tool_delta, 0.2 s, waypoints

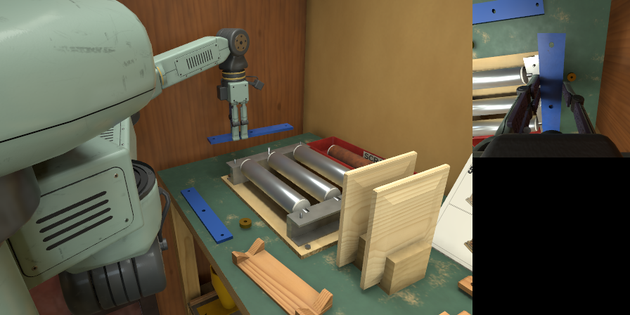R -18 340 913, -1 100 0, -34 0 94, 39. Base. Camera 477, -2 42 91, 100 6 0

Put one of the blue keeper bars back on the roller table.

R483497495500499449491
